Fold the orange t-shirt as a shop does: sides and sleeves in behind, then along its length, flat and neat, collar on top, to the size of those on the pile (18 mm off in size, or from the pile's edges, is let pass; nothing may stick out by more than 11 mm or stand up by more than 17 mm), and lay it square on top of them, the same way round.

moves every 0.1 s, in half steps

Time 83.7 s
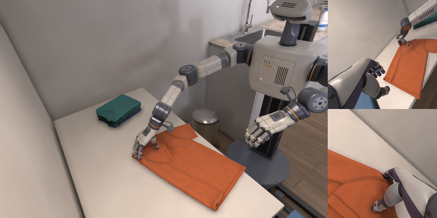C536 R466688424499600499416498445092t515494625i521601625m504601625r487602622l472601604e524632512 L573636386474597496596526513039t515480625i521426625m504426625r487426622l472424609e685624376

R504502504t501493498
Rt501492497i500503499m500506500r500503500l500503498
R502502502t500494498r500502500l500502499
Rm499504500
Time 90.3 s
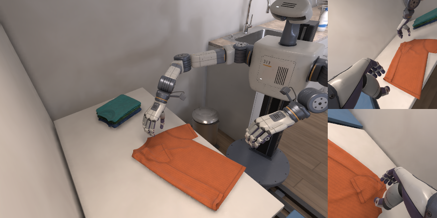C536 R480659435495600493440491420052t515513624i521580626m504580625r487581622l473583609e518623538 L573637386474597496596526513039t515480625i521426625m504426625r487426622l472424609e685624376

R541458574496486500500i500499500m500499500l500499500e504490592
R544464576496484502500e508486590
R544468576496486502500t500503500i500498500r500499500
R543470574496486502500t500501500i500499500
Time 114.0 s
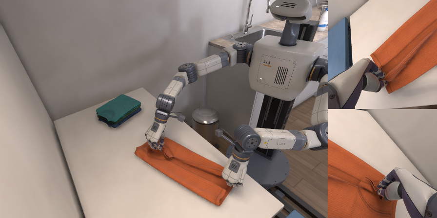C536 R482676422508599509433512427000t515539625i522552626m504549626r487547622l473549609e523629514 L554681379523594526563466569000t515462625i522449626m504452626r487453621l472451609e639646393

R532468535492500506500 L515492515488500511500e535512484
R532468535492500506500 L515492513488500511500
R532468535494500506500e489490559 L515492515489500513500
R532468535494500506500e491486554 L515490515489500513500
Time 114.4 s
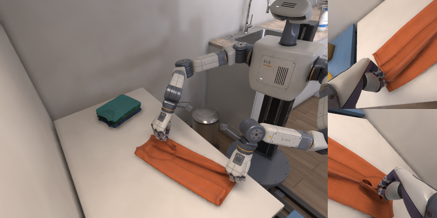C536 R488669429503600503433504426000t515539625i522552626m504549626r487547622l473549609e520628527 L557680381515597517565477572000t515462625i522449626m504452626r487453621l472451609e646649390

R532466535492500506500 L515490513488500511500
R532468535492500504500 L513492515488500511500
R532466533492500506500 L513492515486500511500
R532468535492500506500 L515492515487500513500
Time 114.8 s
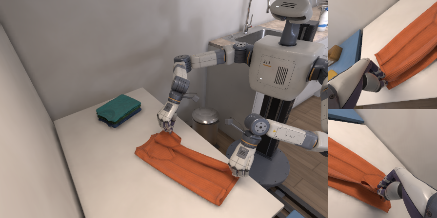C536 R495662436498600498432497426000t515539625i522552626m504549626r487547622l473549609e518626538 L560678384507599508567489574000t515462625i522449626m504451626r487453621l472451609e652651389

R534472534494500506500 L515492515488500511500
R532478535494500506500 L515494515488500511500
R531488531490500506500 L513496513487500513500
R530498533488500509500 L513500515487500513500
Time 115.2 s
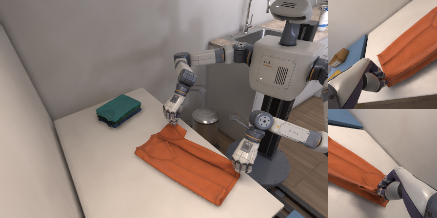C536 R501658443493599492433489427000t515539625i522552626m504549626r487547622l473549609e518625548 L562677387498600499567502574000t515462625i522449626m504451626r487453621l472451609e657654388

R530506533488500511500 L515502515487500513500
R527510531488500511500 L515502515487500513500
R523510525488500511500 L513504513487500513500
R517508517490500510500e507502530 L508502510486500511500
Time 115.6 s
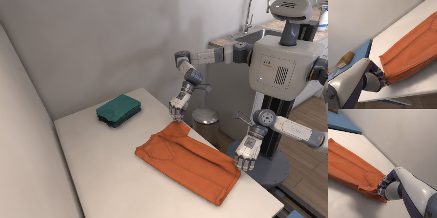C536 R506659449485597483434478428000t515539625i522552626m504549626r487547622l473549609e520627557 L565677389489599489566515573000t515462625i522449626m504451626r487453621l472451609e663657388

R506504506498500504500e501494512 L502502504496500504500
R494500492504498496500 L496498496506500496500e492490496
R483494481508500492500 L491498488512500489500
R477490475510500492500 L487496487511500487500
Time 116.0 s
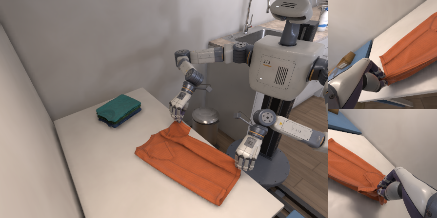C536 R506659448486598484434478428000t515539625i522552626m504549626r487547622l473549609e520626557 L564677389490599490566514573000t515462625i522449626m504451626r487453621l472451609e662656388

R475492473510500492500 L489500488511500487500
R475496473508500492500 L489498488512500489500
R475506475508500494500 L489500488512500489500
R477512475508500494500 L487504489514500489500
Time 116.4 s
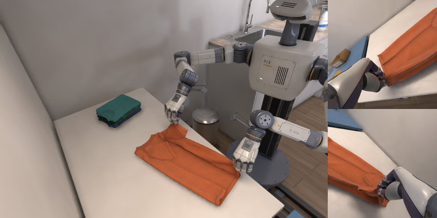C536 R501658443491599490433487427000t515539625i522552626m504549626r487547622l473549609e519625549 L562677387499600498567502574000t515462625i522449626m504451626r487453621l472451609e658654388

R479518477508500494500 L489506488512500489500
R479522477508500492500 L489508488512500489500
R477524477508500494500 L489508488512500489500
R477524475508500494500 L489508488512500489500
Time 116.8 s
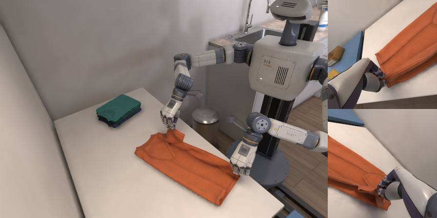C536 R497663438496600496433495426000t515539625i522552626m504549626r487547622l473549609e518626541 L560678385507600507567490574000t515462625i522449626m504451626r487453621l472451609e653652389

R479522475508500494500 L489508488512500489500
R479522477508500494500 L490508490512500489500
R479522477508500494500 L491508488512500489500
R479524477508500492500 L492506490512500489500
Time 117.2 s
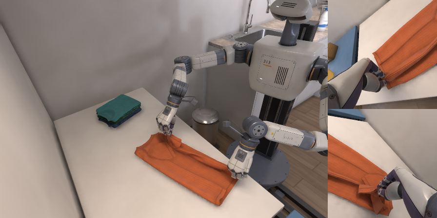C536 R492667433501600502433502426000t515539625i522552626m504549626r487547622l473549609e519627533 L559680383514598516566479572000t515462625i522449626m504451626r487453621l472451609e648650390

R479524475508500492500 L489508488512500489500
R477524475508500494500 L489508488512500489500
R477522475508500494500 L489508488512500489500
R479522477508500494500 L489508488512500489500
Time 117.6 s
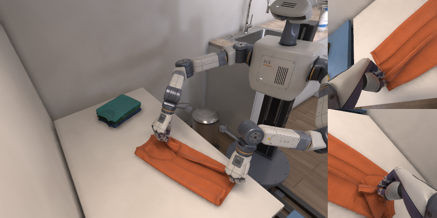C536 R488672429507599508433511426000t515539625i522552626m504549626r487547622l473549609e520628524 L557681381522595524564468570000t515462625i522449626m504451626r487453621l472451609e643647392

R479522477508500494500 L490508490512500489500
R479522479506500494500 L492508490512500489500
R481518479504500496500 L492508490
R483516481 L494506492
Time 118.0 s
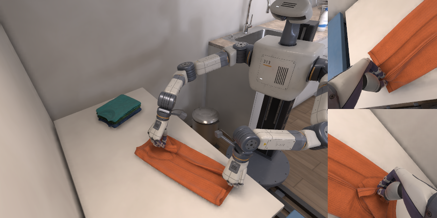C536 R484677424512599512434517427000t515539625i522552626m504549626r487547622l473549609e523628514 L555683379528591531561458567000t515462625i522449626m504451626r487453621l472451609e637645394

R485514483 L494504492500500500500
R485516485 L494504492
R485516485 L492504494
R485514485 L492504494
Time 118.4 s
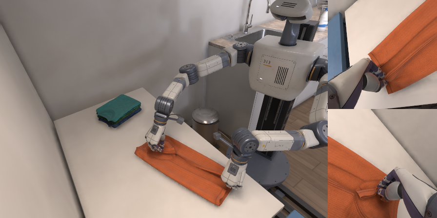C536 R481680421512599512434517427000t515539625i522552626m504549626r487547622l473549609e525629508 L554684378528591531561458567000t515462625i522449626m504451626r487453621l472451609e636644395

R492508490 L496504496
hold
hold
hold
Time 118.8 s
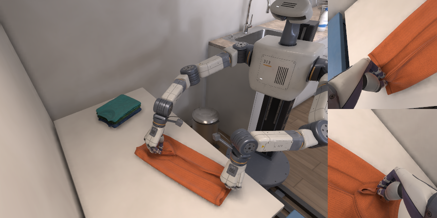C536 R480681419512599512434517427000t515539625i522552626m504549626r487547622l473549609e526629506 L553684378528591531561458567000t515462625i522449626m504451626r487453621l472451609e635644395

hold
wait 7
R498500500
R496506496498500502500 L500502498498500502500
R494510492 L500506498494500504500
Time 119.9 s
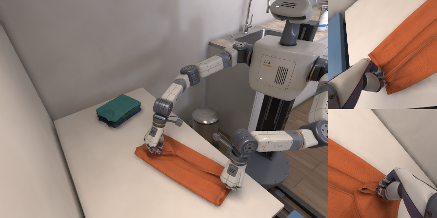C536 R479681419511599512434516427000t515539625i522552626m504549626r487547622l473549609e526629506 L553684377527591531561459567000t515462625i522449626m504451626r487453621l472451609e636644395

R492514490498500502500 L500508498490500506500
R492514490496500504500 L498506498490500510500
R494512492494502506500 L498502498487500513500
R496506496494500506500 L500502498485500515500
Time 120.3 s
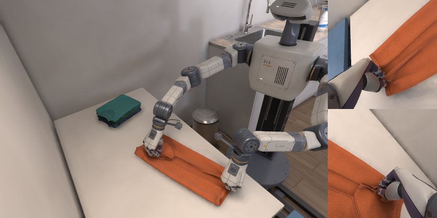C536 R478684417508599509433513427000t515539625i522552626m504549626r487547622l473549609e527631505 L553686377521595524564468570000t515462625i522449626m504451626r487453621l472451609e639647393

R498502498494500504500
L500500500496500504500
hold
hold
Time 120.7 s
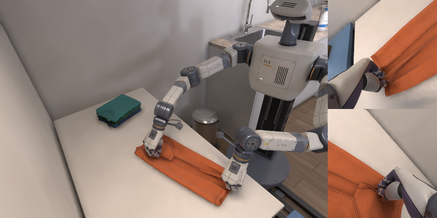C536 R477684417507600507433510427000t515539625i522552626m504549626r487547622l473549609e526632506 L553686376517597519565475571000t515462625i522449626m504451626r487453621l472451609e642649393

hold
Rt502519493i498489496m500495497r500501500l500502500 Lt502482493i498510496m500504497r500498501l500499500
Rt501509496i499497498m500502498r500507501l498506501 Lt501491497i499502499m500497499r500493501l500495500
Rt500498499i500507500m500510500r500511500l499510501 Lt500502499i500492500m500490500r500489501l500489500
Rt500494499i500507499m500512500r500515501l500512500 Lt500506500i500490500m500488500r500487500l500487500
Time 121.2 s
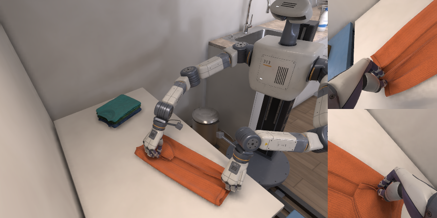C536 R477684417507600507433510427001t515538624i521554626m504555626r487555622l471556610e526632506 L553686376517597519565474571001t515462624i521445626m504445625r487445622l472444609e642649393

Rt500493500i500511499m500511500r500508500l501509500 Lt500508500i500490499m500490500r500492499l500492500
Rt500494500i500508499m500505499r500504500 Li500494499m500495500r500495500l500495500
Rt500498500i500503500m500501499l500503500 Lt500502500i500499500m500499500
Rm500499500
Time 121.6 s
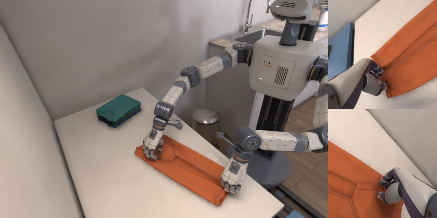C536 R477684417507600507433510427015t515532624i521562625m504562625r487561622l472564610e526632506 L553686376517597519565474571015t515468624i521438625m504438625r487438622l472437609e642649393

R498500498498500502500 L500502498496500504500e510498494
R494500494494500506500 L498502496486500511500
R494500494490500510500t500497500i500503500m500503500r500503500l500503500 L496500494481500519500t500503500i500497500m500497500r500497500l500497500
R494500494487500513500e489502527 L496500494477500521500
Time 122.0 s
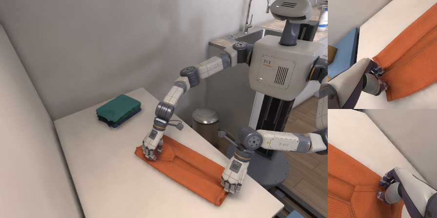C536 R476685416502600502433503426017t515531624i521563625m504563625r487563622l472566609e526633508 L552686375508599509567487573017t515470624i521437626m504437625r487437622l472435609e645650391

R494498494483500515500t500494500i500505500m500506500r500506500l500505500 L496498494475500523500t500505500i500494500m500495500r500495500l500494500
R492498490481500517500m500504500 L494500492475500523500t501504500i500496500
R489500488483500517500t500495500i500505500m500505500r500506500l500505500 L492500490477500523500t501506500i500495500m500495500r500495500l500495500
R487500487485500515500 L489500488477500521500t501505500
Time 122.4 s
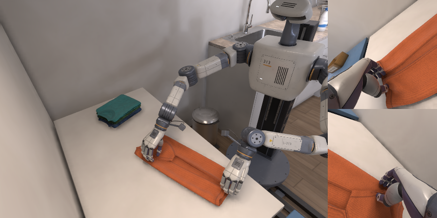C536 R474684413490599490433486427028t515525624i521568625m504569625r487569622l472571609e524634513 L549686373492599492567511573029t515475624i521432626m504432625r487431622l472429609e652654390

R487498485487500513500t500495500i500505500m500505500r500505500l500505500 L489498486481500519500t500505500i500495500m500495500r500495500l501495500
R487496483486500511500m500503500 L487496485485500515500
R485496483488500509500 L487496485488500511500l500498500
R485498485492500508500 L489498488492500506500
